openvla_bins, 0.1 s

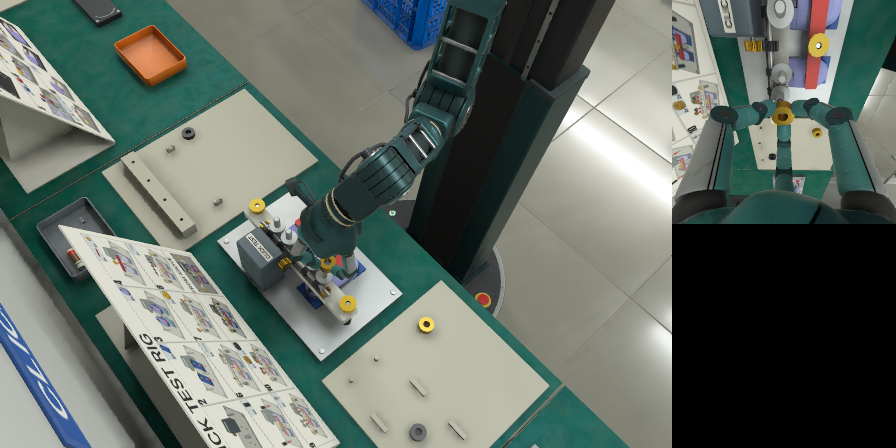R -13 62 1004, -4 50 86, 98 -14 13, 21, tips 0 -20 152, 15 9 152, -16 9 152. Base. Camera 1051, 3 -50 -86

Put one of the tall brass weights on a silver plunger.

127 129 130 128 128 128 11 128 128 128 128 128 128 128 128 128 128 128 128
